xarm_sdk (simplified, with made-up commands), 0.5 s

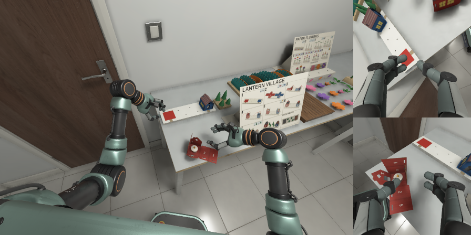R 487 -112 117, 34 71 -62, 93 -35 12, 50, tips 0 -34 145, 12 33 146, -12 33 146. L 575 153 145, 32 -44 -84, -85 26 -46, 19, tips 0 18 144, 12 -18 146, -12 -19 146. Base. Camera 130 10 657, 64 8 -77, 13 -99 0
right.set_servo_cartesian([487.2, -112.2, 117.2, 169.2, -51.2, 78.0])
right.set_gripper_position(336)
right.move_thumb(0.0, -33.8, 145.0)
right.move_index(11.5, 33.1, 146.5)
right.move_middle(-11.5, 33.1, 146.2)
left.set_servo_cartesian([575.4, 152.6, 145.0, -151.2, -16.6, -116.1])
left.set_gripper_position(131)
left.move_thumb(0.0, 17.9, 144.2)
left.move_index(11.5, -18.3, 145.7)
left.move_middle(-11.5, -19.0, 145.9)
base.move(0.0, 0.0, 0.0)

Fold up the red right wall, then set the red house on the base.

right.set_servo_cartesian([488.3, -110.5, 116.9, 169.2, -51.1, 78.0])
right.set_gripper_position(337)
right.move_thumb(0.0, -34.0, 145.0)
right.move_index(11.5, 33.3, 146.4)
right.move_middle(-11.5, 33.3, 146.1)
left.set_servo_cartesian([576.3, 154.1, 144.0, -151.2, -16.7, -116.2])
left.set_gripper_position(147)
left.move_thumb(0.0, 19.7, 145.4)
left.move_index(11.5, -18.7, 146.1)
left.move_middle(-11.5, -19.4, 146.2)
base.move(-9.5, -13.6, 0.6)
